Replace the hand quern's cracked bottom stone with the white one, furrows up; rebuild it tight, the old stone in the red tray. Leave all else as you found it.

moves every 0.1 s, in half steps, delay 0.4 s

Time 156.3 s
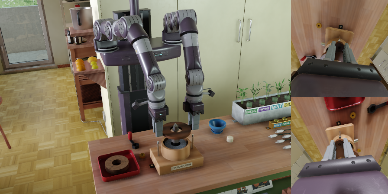C525 R503665509500600501474499596027e480557553 L545665520500600501527501404027e540556568

hold
hold
R501500502 L498500501
R501506502 L498504501
R501508504 L497508503
R501510504 L497510503
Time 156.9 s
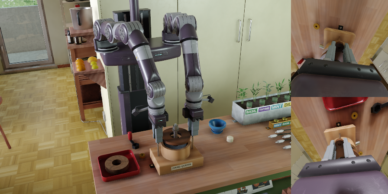C525 R503671509500600500474500597027e481563552 L545671520500600500526500404027e540562567

R501510502 L498510501
R501510502 L498510501
R501510502 L498508501
R501510502 L498508501
R499510504 L498510501
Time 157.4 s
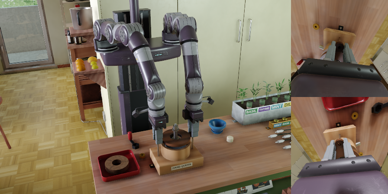C525 R503673509500600500474500597027e481565552 L545673520500600500527500404027e540564567

R501510504 L498510501
R501510502 L498510501
R501510502 L499508502
L497506503
hold
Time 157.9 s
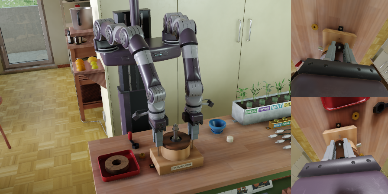C525 R503676509500600500474500597027e481568552 L545676520500600500526500404027e540567566

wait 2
R499504504 L499502502
R497502503 L502502501
R498502506 L501502498
R500502506 L498502499
R503502505 L496502501500500500500
R506502502 L495502505
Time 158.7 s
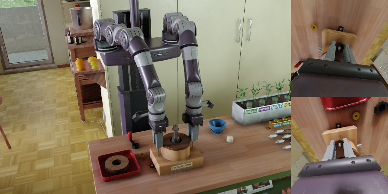C525 R503677509500600500474500597027e481570552 L545677520500600500527500404027e540569566

R504502499 L497502505
R501502498 L498504506
R498502499 L501504504
R495502503 L502504501
R497502503
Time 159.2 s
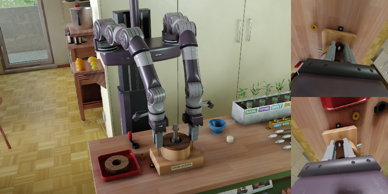C525 R503677509500600500474500597027e481570552 L545678520500600500526500404027e540569566

R499502504 L499504502
R501502502
hold
hold
R499500502500500500515 L497500503500500500515
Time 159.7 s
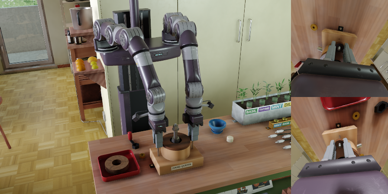C525 R503677509500600500474500597028e481570552 L545678520500600500526500403028e540569566

L497498503
R499498504
R499494504 L499494502500498500500
R498484506 L499488504500492500500
R494474507 L498480506500480500500
R481468516 L498470514500462500500
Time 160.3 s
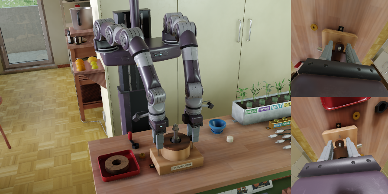C525 R503678509500600500474500597042e481570552 L545678520500600500526500403042e540569566

R464472528500498500497 L498464524500444500500
R445492544 L495474542501430498500
R433518553500498500500 L494492556501424498497
R434550553 L492508562500422500500
R448572542499498502500 L492518562500420500500
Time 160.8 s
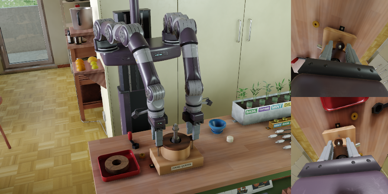C525 R503674510500600500474500597042e481564552 L545675520499600500536500407042e540565566

R466588528 L493528558502420501500
R479590517500498500500 L494532554502420501500
R489572510500498500500 L495540550500422500500
R497550505 L494544546501420498500
R499524504 L496550540501420498500
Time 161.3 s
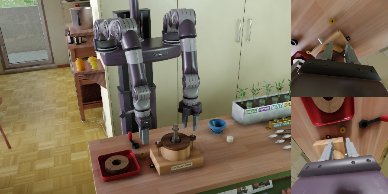C525 R488679521501600500473501596039e476561550 L543673532500600499585500447039e539555568

R499508504 L496552532500422500500
L498556522500424500500
L498554514500426500500
L499546510498440499500
L498532506498458499500
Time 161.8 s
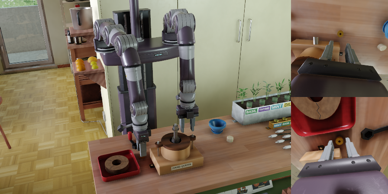C525 R484698524500600500471500596039e475576549 L541685546500600500597500524039e539561567

L499516502500476500500
L499504502500490500500
hold
hold
hold
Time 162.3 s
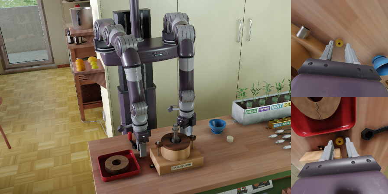C525 R484698524500600500471500596039e475577549 L541697549500600500570500571039e539573567

R499500502 L499500502
R499506502 L499506502
R499510502 L499510502
R499510502 L499510502
R499508502 L499510504
R499508502 L499510504
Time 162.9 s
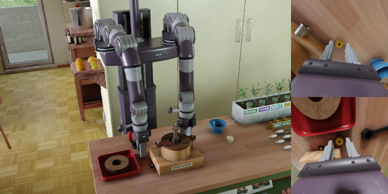C525 R484698524500600500471500596039e475577549 L541698549500600500565500576039e539574567

R499510502 L499510502
R499510502 L499510502
R499508502 L499510502
R499506502
hold
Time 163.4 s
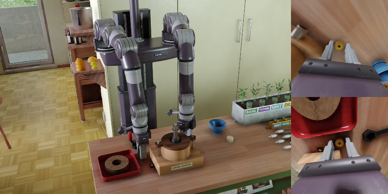C525 R484701524500600500471500596039e474580549 L541701549500600500565500576039e539577567

L499498502
hold
R499498502500500500477 L499498502500500500477
hold
hold
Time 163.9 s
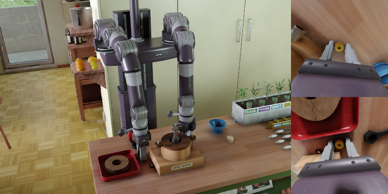C525 R484704524500600500471500596039e474582549 L541704549500600500565500576039e539579567

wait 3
R499490502500496500500 L499492502500496500500
R499480502500492500500 L499482502500488500500
R499466502500478500500 L500468500500472500500
R502454501500462500500 L501456498500454500500
R502436501500446500500 L500444494501438498500
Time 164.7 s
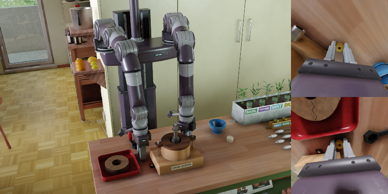C525 R484703524500600500471500596025e474582549 L541704549500600500565500576025e539579567

R502422501500434500500 L501438490501428498500
R507414496500426500500 L502434484501422498500
R515414489501424502500 L504436478500422500500
R528420480501422502500 L503440472500422500500
R539430471500422500500 L503444466500420500500
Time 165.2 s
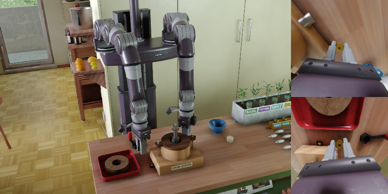C525 R485694524500600499447501585025e475572549 L541695548500600500538500592025e539571567

R552450460500422500500 L504448460501420498500
R560468454500424500500 L505452456501422498500
R559486455500432500500 L505456450501422498500
R551496464501444498500 L506462446498422499500
R533504478499466498500 L506468444498422499500
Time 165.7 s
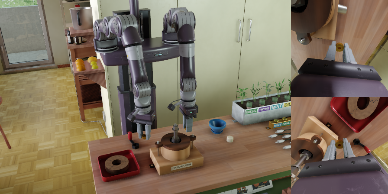C525 R490673520500600500405500532025e476555551 L542679542500600500469500595025e539557568

R515506489 L506474444501422498500
L504494452501428498500
L501512463498440499500
L501520480498464499500
L500514494498486499500
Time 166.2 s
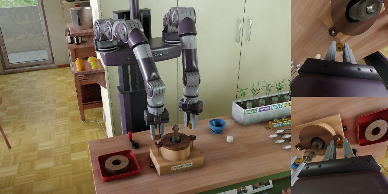C525 R503670510500600501402500479025e481562552 L544669528500600500414500552025e539554568

L499506502
hold
hold
R499498502 L499498502
L499500502
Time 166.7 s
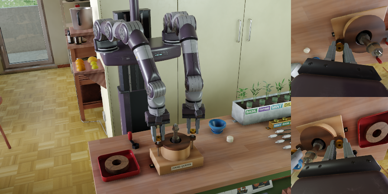C525 R504671509501600500402501478025e481563552 L544670520500600501401500511025e540562567

R499502502 L499504502
R499508502499500502500 L499506502
R498510501 L498508501
R499510502 L498508501
R499510502 L499510504
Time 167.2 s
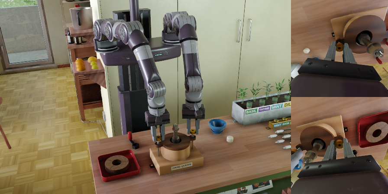C525 R504671509501600500402501478025e481563552 L544671520500600500401500511025e540562567

R499510502 L499510502
hold
L499504504
hold
hold
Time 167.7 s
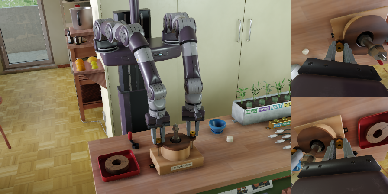C525 R503674509499600500402499478025e481566552 L544674520500600500401500511025e540565567

R500502500500546500500 L499504504500546500500
R500502500500592500500 L499504504500592500500
R502502501498614499500 L499504502500614500500
R502502501498616499500 L499504502502616501500
R502502501500616500500 L501504502502616501500
R502502501501616498500 L501504502499616502500
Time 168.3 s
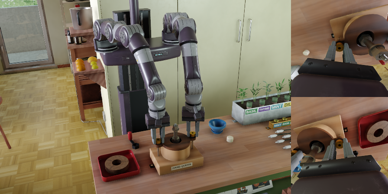C525 R503674509500600500401500489025e481567552 L544674520500600500402500522025e540566567

R502502501500616500500 L501504502501616502500
R502502501500616500500 L501504502501616502500
R502502501498618499500 L501504502501618502500
R502502499498618499500 L502504501502616501500
R502502499499616498500 L502504501500616500500
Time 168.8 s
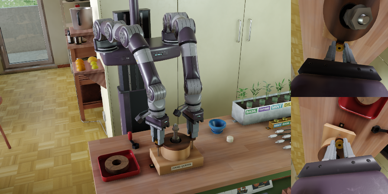C525 R503674509500600500439500580025e481567552 L544674520501600500469501595025e539566567

R502502499499616498500 L500504500500616500500
R502502499500616500500 L500504500500616500500
R502502499500618500500 L500504500501618502500
R503502497498616499500 L500504500501616502500
R503502497498616499500 L500504500499616502500
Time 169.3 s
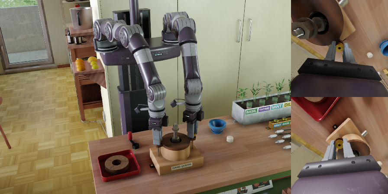C525 R503674510500600500538500592025e481567552 L544674520500600499566500575025e540566567

R503502497498616499500 L500504500499616502500
R503502497498616499500 L498504499499616502500
R501502496498616499500 L498504499499616502500
R501502496498618499500 L498504499499618502500
R501502498498616499500 L498504499501616502500
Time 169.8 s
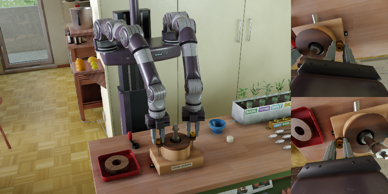C525 R503674510500600501599500514025e481568552 L544674520500600500598500481025e540566567

R501502498498616499500 L498504501501616502500
R501502498498616499500 L498504501499616502500
R501502498498616499500 L498504501499616502500
R499502498498616499500 L498504501502616501500
R499502498498616499500 L498504501501616502500
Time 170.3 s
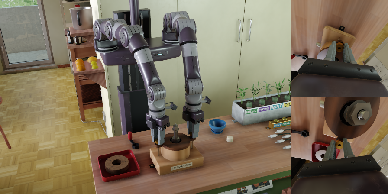C525 R504674510500600501562500422025e481568552 L545674520500600500533500406025e540566567

R498502499499616502500 L498504501501616502500
R500502500499610502500 L498504501499608502500
R500502500498572499500 L499504504500570500500
L499504504500528500500
hold
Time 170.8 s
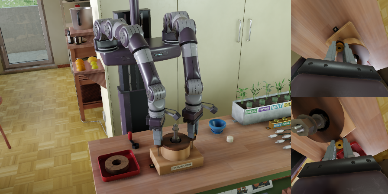C525 R504674509501600500465500406025e481567552 L545674520500600500436500423025e540567567

hold
R500502500500500500510 L499502504500502500510
R499500502500494500500 L499500504500494500500
R498498501500456500500 L499500502500454500500
R499496502498412499500 L499496502498412499500
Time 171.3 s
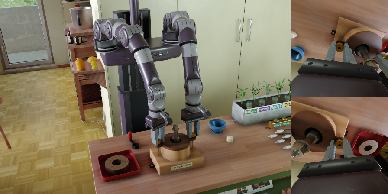C525 R504674509500600500423500436025e481567552 L544674520500600500406500465025e540567567

R499498504498390499500 L499496504499390498500
R498498506500386500500 L499496504501386498500
R497498503500384500500 L498498501500384500500
R500498500500384500500 L499500502500384500500
R500498500500384500500 L499498502501386498500
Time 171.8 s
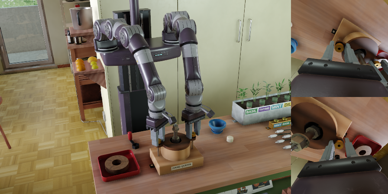C525 R504674509500600500446500416035e481567552 L545675520500600500422500438035e540566567

R499498502500384500500 L499498502501386498500
R499498504500386500500 L498498501499384498500
R499498504500386500500 L499498502498384499500
R499498504500386500500 L499498502500384500500
R498498501500384500500 L499498504500386500500
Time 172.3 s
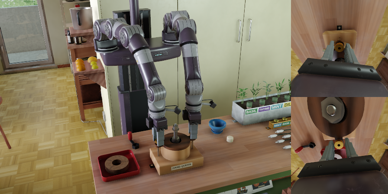C525 R504674509500600500546500411035e481567552 L544674520500600500514500401035e540566567

R498498501500384500500 L499498504501386498500
R499498502500386500500 L499498502501386498500
R499498504500386500500 L499498502500384500500
R499498504500384500500 L499498502500384500500
R499498502500384500500 L499498502498384499500
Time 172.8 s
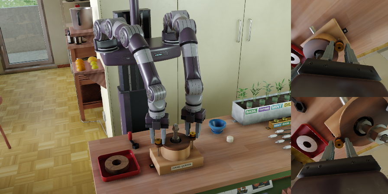C525 R504674509500600500600500494035e481567552 L544674520500600500592500462035e540566567

R499498502498384499500 L499498502499386498500
R499498502498386499500 L499498502501386498500
R498498501499386502500 L499498502500384500500
R499498502499386502500 L499498502500384500500
R499498504500384500500 L499498504501386498500
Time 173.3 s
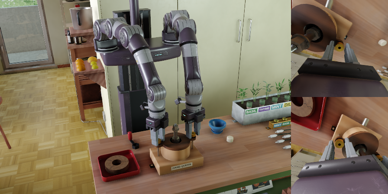C525 R504674509500600501556499583035e481568553 L544674520500600500580500560035e540566567

R499498504500384500500 L499498504499386498500
R498498501500386500500 L499498502499384498500
R499498502500386500500 L499498502498384499500
R499498502500384500500 L499498502500386500500
R499498502500384500500 L499498502501386498500
